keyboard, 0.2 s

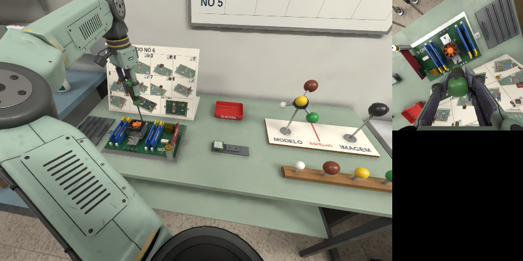R -229 333 534, 0 100 0, -79 0 61, 32. Base. Head 9 46. Camera 529, 0 72 70, 100 0 0

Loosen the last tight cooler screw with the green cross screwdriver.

> d1 r7 e22 x9
